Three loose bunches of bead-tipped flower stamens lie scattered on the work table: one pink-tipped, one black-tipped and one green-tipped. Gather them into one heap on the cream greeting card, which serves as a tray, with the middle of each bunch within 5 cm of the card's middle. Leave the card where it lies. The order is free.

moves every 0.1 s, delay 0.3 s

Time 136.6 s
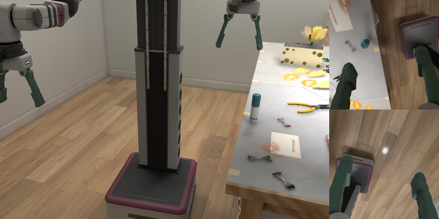C525 R403578430500600500402500522100e420520489 L552548466500600500402500522100e597504503

hold
R500502500 L500502500
R500508500e500508500 L500508500e500508500
R500516500e500517500 L500516500e500516500
R500523500e500521500 L500523500e500523501
R500526500e500520500 L500526500e499525502
R500523500e500520500 L500522500e499522501
R500520500e500520500 L500520500e500520500
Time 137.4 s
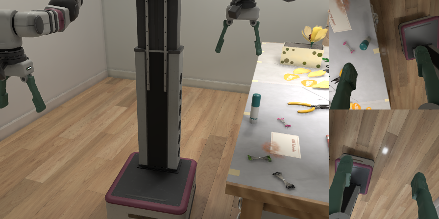C525 R403583430500600500402500522100e420524489 L552553466500600500402500522100e597508503

R500519500e500520500 L500520500e500520500
R500519500e500520500 L500519501e500520500
R500519500e500520500 L500518500e500519499
R500517500e500521500 L500517500e501518499
R500512500e499519501 L500512500e502513498
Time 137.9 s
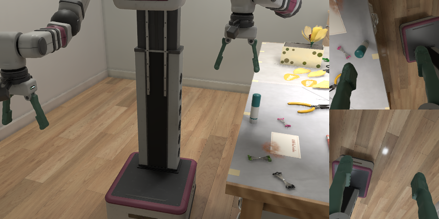C525 R403595430500600500402500522100e421535489 L552566466500600500402500522100e596520503

hold
hold
hold
hold
hold
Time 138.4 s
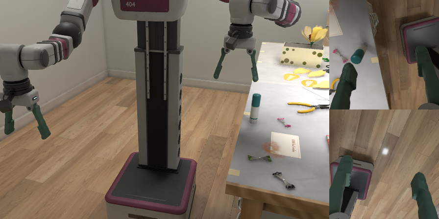C525 R403601430500600500402500522100e420544489 L552572466500600500402500522100e597528503

L508497496500498501460
L517494492500495502460
L530493489500492502460
L541494487499490503500
L546499489499489503500
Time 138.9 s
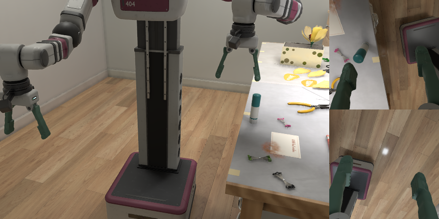C525 R403602430500600500402500522100e420544489 L554571464499600500402499520100e598525503

L547504493499488502460
L545513498500488501460
L542522501500488499462
L535532504500488498500
L528539505500488498500
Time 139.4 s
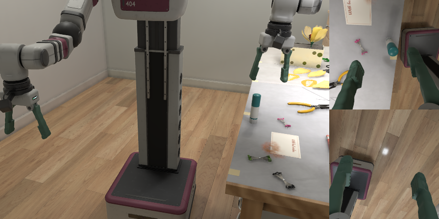C525 R403601430500600500402500522100e420544489 L578571460494600500400494500072e604497511

L518543504501488497500
L510542503501489496500
L503533501500492497500
L499521500500495498500
L499510500
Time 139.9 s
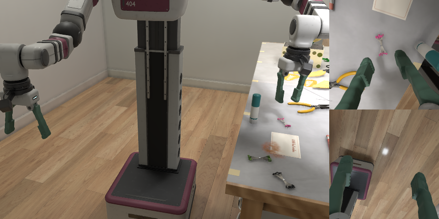C525 R403601430500600500402500522100e420544489 L593590462497600500403497477038e604512517

L499503500500499499500
hold
hold
L500506500
L500513500
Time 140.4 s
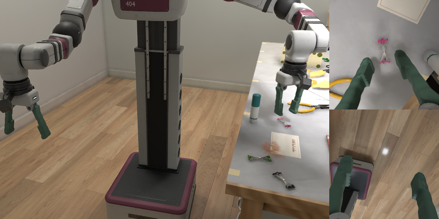C525 R403602430500600500402500522100e420544489 L594598462500600500404500471038e602524517

L500518500
L500519500
L500514500
L500508500
hold
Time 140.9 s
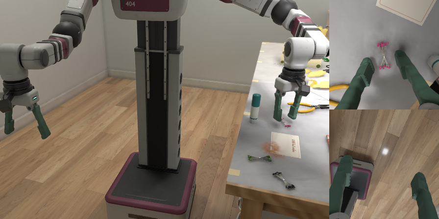C525 R403602430500600500402500522100e420544489 L594604462500600500404500471038e600528518

hold
R500500500
hold
L500503500500500500490
L500503500500500500490
L500503500500500500490
hold
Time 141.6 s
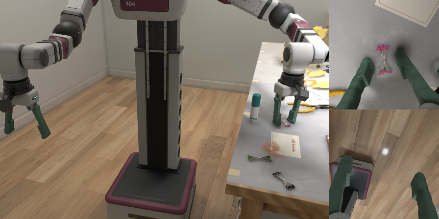C525 R403601430500600500402500522100e420544489 L594607462500600500404500471038e599532518

L500503501500500500490
L500502500500500500478
hold
hold
hold
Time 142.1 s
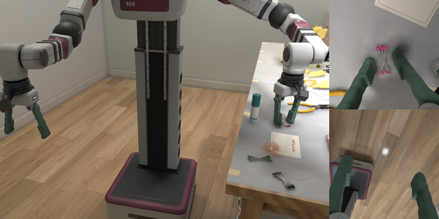C525 R403602431500600500402500522100e420544489 L594607462500600500404500471029e599532518

hold
hold
hold
hold
L500501501500500500497
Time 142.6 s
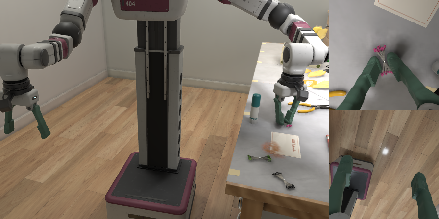C525 R403602430500600500402500522100e420544489 L593607462500600500404500471012e599532518

L500501501500500500497
L501501500500500500497
L501501500500500500497
L500501500500500500497
L500501500500500500497
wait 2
L500495499
L498489495500499500500
L494484485500497500500
L490483474500496500500
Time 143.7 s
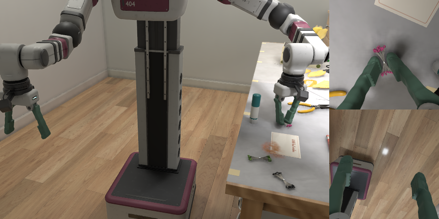C525 R403601430500600500402500522100e420544489 L594607462500600500404500471011e599532518

L487487464500495500500
L485493459500494500500
L484499458500494500500
L485505459500494500500
L487510464500495499500
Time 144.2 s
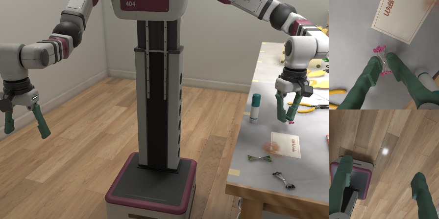C525 R403601430500600500402500522100e420544489 L591600454500600500406500466011e597533509

L489514472500495499500
L493513484
L498510494
L500505499499499500500
hold
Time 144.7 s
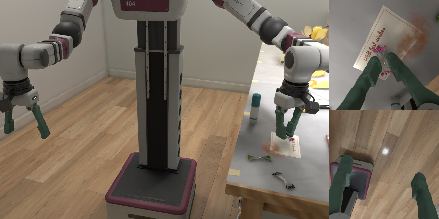C525 R403602430500600500402500522100e420544489 L583602432500600501410500456011e583541490

hold
hold
L501500500500500500527
L501501500
L500500500
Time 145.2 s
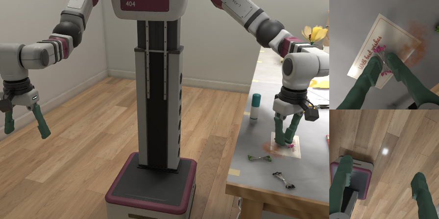C525 R403601430500600500402500522100e420544489 L582606429500600500411500454011e581542488

L499498500
L500496500
L499493498499500500500
L496486489497500498500
L492481479495500497500
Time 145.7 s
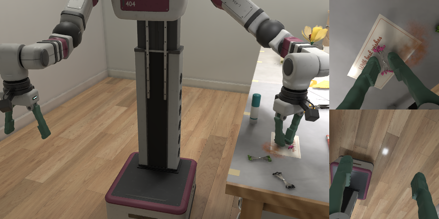C525 R403601430500600500402500522100e420544489 L582606429500600500411500454019e581542488

L488482467492500496500
L484487458489500495500
L482493453488500494500
L482497452488499494500
L482500453489499494500
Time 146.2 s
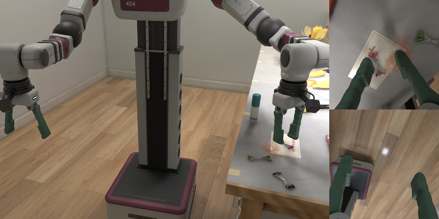C525 R403601430500600500402500522100e420544489 L579599420504600493411500454038e579540484

L484503456489500494500
L487506467491500495500
L492507479494500497500
L497505490496500498500
hold
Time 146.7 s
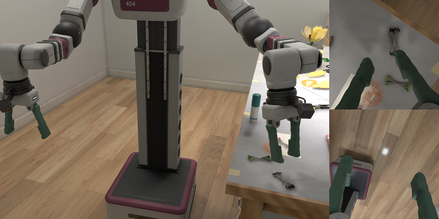C525 R403602430500600500402500522100e420544489 L569597395515595473412500453038e565537470

hold
hold
L499505500
L499509500
L499512501
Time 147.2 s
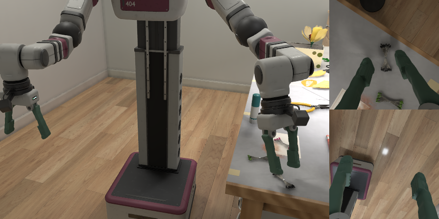C525 R403601430500600500402500522100e420544489 L567599389518593467412500453038e560536467

L500513501
L500511500
L500508500
hold
hold
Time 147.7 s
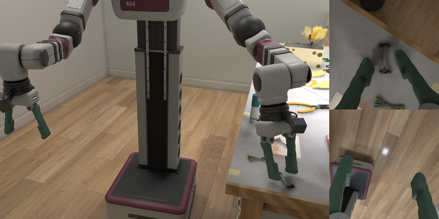C525 R403602430500600500402500522100e420544489 L567604390518593467412500453038e558536466

hold
L500503501501500500490
L500503501501500500490
L500503501500500500490
hold
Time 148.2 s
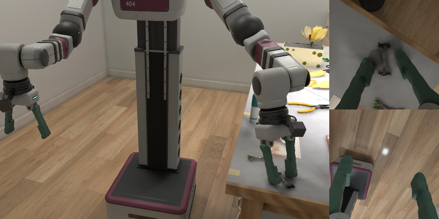C525 R403601431500600500402500522100e420544489 L567606389518593467412500453038e557536465

hold
L500503501501500500490
L500502500501500500490
L501502500501500500490
L502502501500500500485
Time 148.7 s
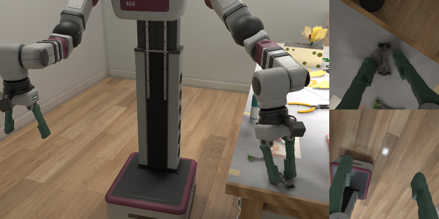C525 R403601431500600500402500522100e420544489 L567606390518592466412500453029e557536465

hold
L502501501
L502501501
L501501500500500500494
R499500500 L500501500
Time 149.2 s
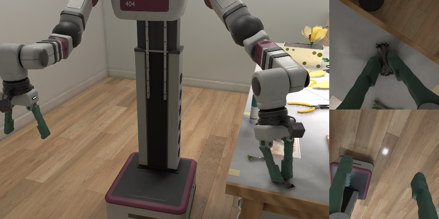C525 R403602430500600500402500522100e420544489 L567606389517593467411500454014e557536465

hold
hold
L501495502500499500500
R500500500 L503489506501497500500
L507485515501492501500
L511483526501487501500
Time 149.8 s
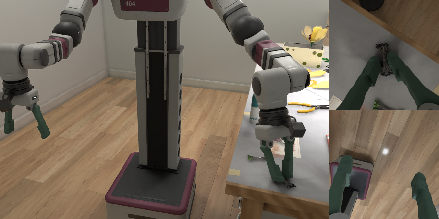C525 R403601430500600500402500522100e420544489 L567606390518593467412500453013e557536465

L514486535501484501500
L516490539501482501500
L516495541501481501500
L516498541501481500500
L517502541501481499500
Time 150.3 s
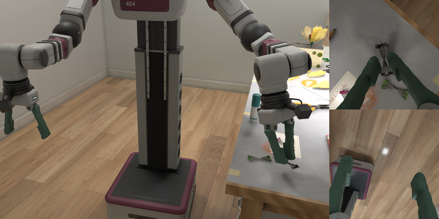C525 R403602430500600500402500522100e420544489 L570600398522593470419500441013e567542475

L517505540500482500500
L515509535500483500500
L511512529500485499500
L507511517500490499500
L503509507500495500500
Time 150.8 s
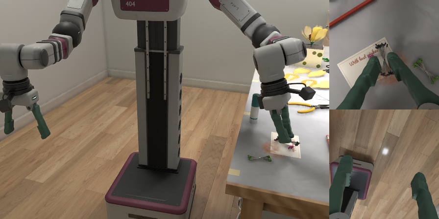C525 R403601430500600500402500522100e420544489 L580599422531593480447500415013e580546491

L501505502
hold
hold
L500500500500500499521
L500501500
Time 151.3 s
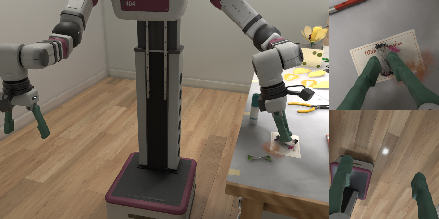C525 R403601430500600500402500522100e420544489 L583604431534593485461500408013e582547496

hold
L499499500
L499496500
L499493499500499501500
L494487495501497504500
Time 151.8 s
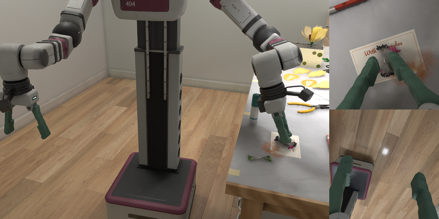C525 R403602430500600500402500522100e420544489 L583604431535593485461500408022e581548496

L488483490501495506500
L480485484501492509500
L474490479502490512500
L471496477503489513500
L470501477503489513500
